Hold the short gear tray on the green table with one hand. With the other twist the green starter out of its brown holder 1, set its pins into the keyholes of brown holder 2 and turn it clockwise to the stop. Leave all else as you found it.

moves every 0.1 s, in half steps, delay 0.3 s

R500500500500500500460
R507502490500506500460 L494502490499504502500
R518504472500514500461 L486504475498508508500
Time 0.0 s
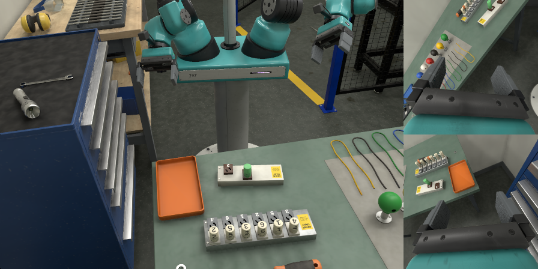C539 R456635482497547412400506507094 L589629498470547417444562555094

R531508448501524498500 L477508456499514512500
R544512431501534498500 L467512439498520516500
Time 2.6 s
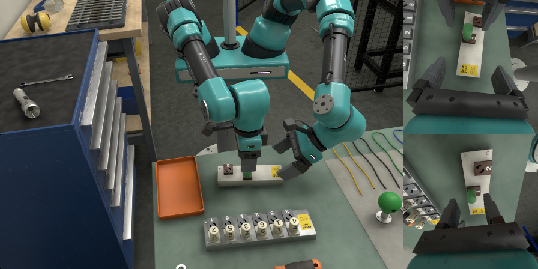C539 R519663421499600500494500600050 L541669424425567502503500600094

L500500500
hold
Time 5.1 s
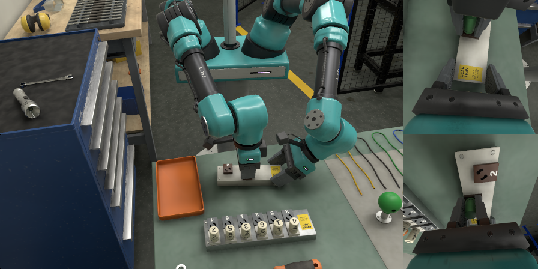C539 R520674422500600500495500600020 L539679425426567502503500600060

R500502500
hold
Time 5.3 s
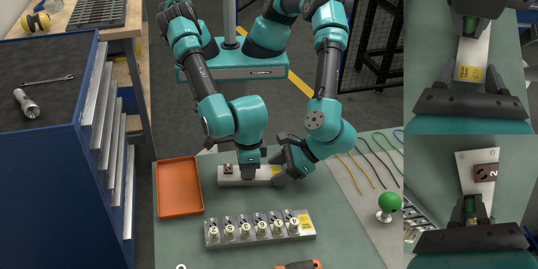C539 R520674422500600500495500600020 L539679425426567502503500600060

hold
R500500500500486500500
R500500500500466500500
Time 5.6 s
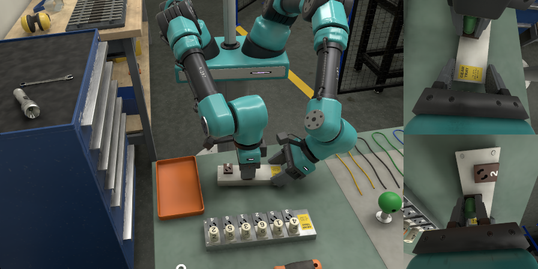C539 R520674422500600500494500600020 L539679425426567502503500600060

R500500500500446500500
R500500500500430500500
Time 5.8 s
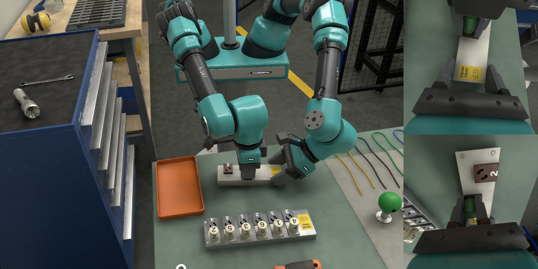C539 R520674422500600500493500600020 L539679425426567502503500600060

R501502498500422500500
R502502499500420500500
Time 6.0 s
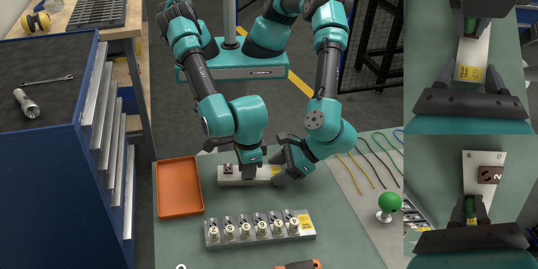C539 R520674422500600500471500596020 L539679425426567502503500600060

R502500499500426500500
R502500499500436500500
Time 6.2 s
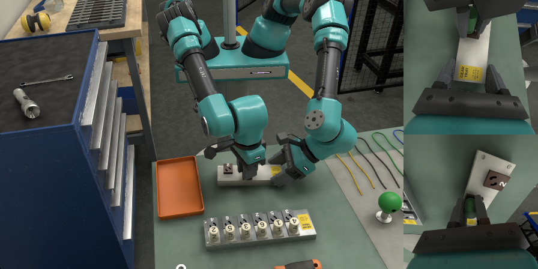C539 R520674422500600500444500583020 L539679425426567502503500600060

R500500500500454500500 L498500499
R500498500498472499500
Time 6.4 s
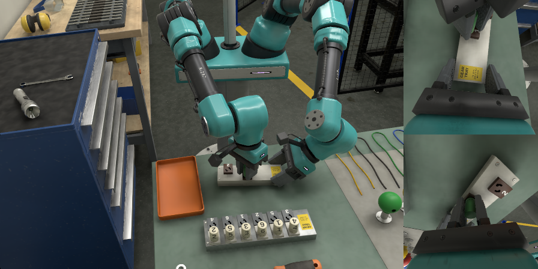C539 R520674422500600500427500569020 L539679425426567502502500600060

R500494500500486500500
R500490500
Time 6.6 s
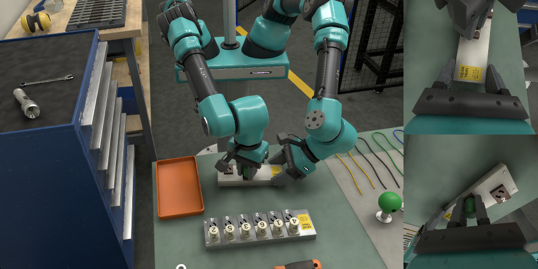C539 R520674421500600500412500548020 L539679425426567502502500600060

R493486504
R480484511
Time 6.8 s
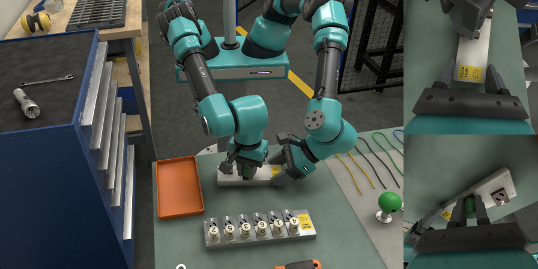C539 R520673421500600500410500543020 L539679425426567502503500600060

R462488516500502500500
R452494522500504500500
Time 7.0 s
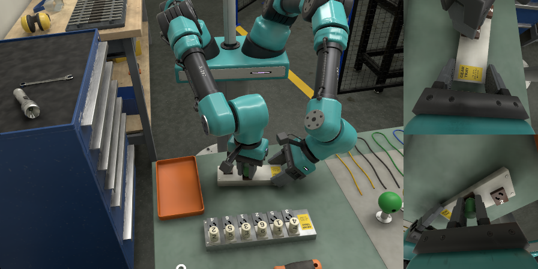C539 R519672422500600500409500543020 L539679425426567502503500600060

R457500521
R466502518500502500500
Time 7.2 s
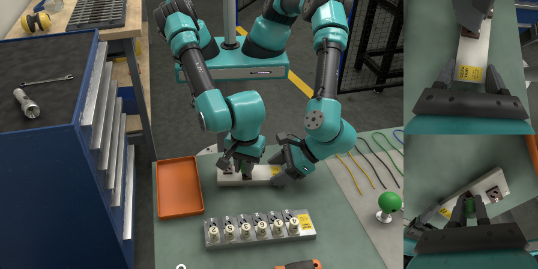C539 R517671423500600500410500543020 L539679425426567502503500600060

R480504511
R488502505
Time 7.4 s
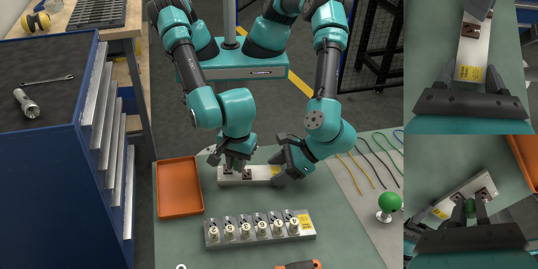C539 R510670426500600500410500544020 L539679425426567502503500600060

R493502502
hold
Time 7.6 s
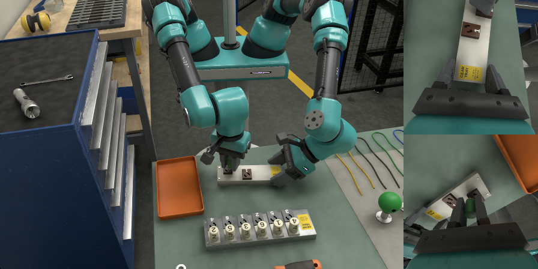C539 R508671427500600500411500545020 L539679425426567502503500600060

R500502500
hold
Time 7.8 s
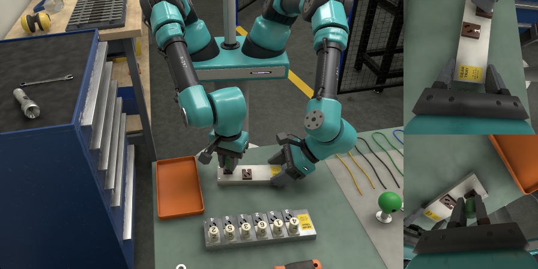C539 R507671427500600500411500545020 L539679425426567502503500600060

hold
hold
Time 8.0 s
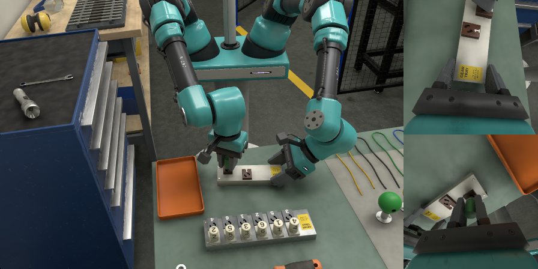C539 R507671428500600500411500545020 L539679425426567502503500600060

hold
R498504499
R496506499
R496508499
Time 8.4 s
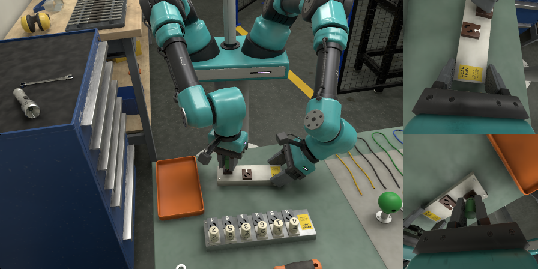C539 R507671428500600500411500545020 L539679425426567502503500600060

R500506500
R500506500
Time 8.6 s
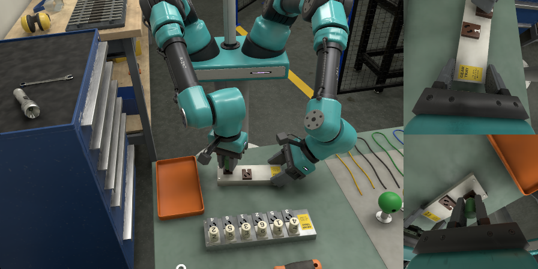C539 R507672427500600500411500545020 L539679425426567502503500600060

R500506500
R500506500
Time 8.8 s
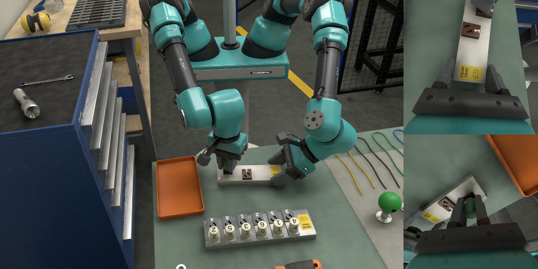C539 R507673427500600500411500545020 L539679425426567502503500600060

R500506500
hold
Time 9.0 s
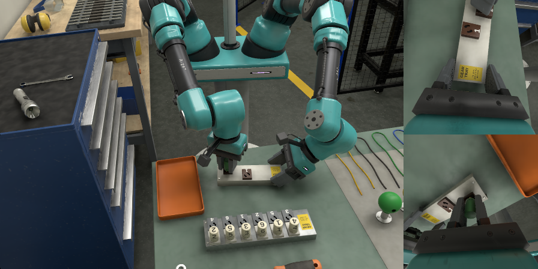C539 R507673427500600500411500545020 L539679425426567502503500600060

hold
R500502500500516500500
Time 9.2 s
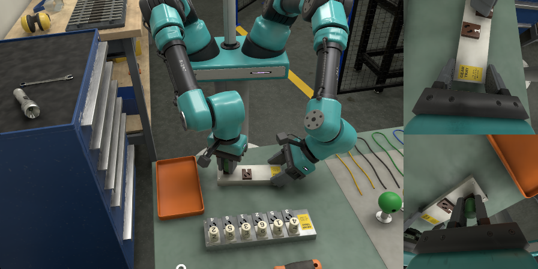C539 R507674427500600500411500545020 L539679425426567502503500600060

R500504500500534500500
R500504500500554500500
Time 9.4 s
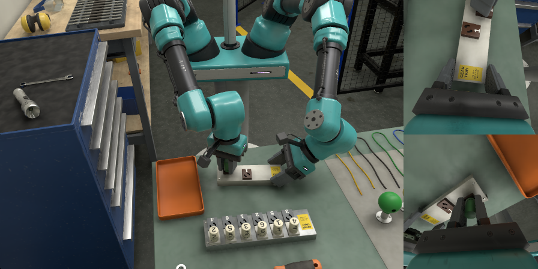C539 R507674427500600500411500545020 L539679425426567502503500600060

R500502500500570500500
R499502502500580500500
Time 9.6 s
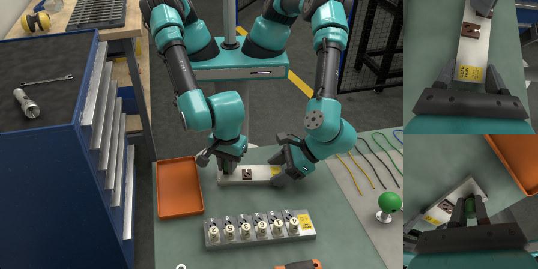C539 R507674427500600500417500555020 L539679425426567502503500600060

R499502502500580500500
R499502502500574500500
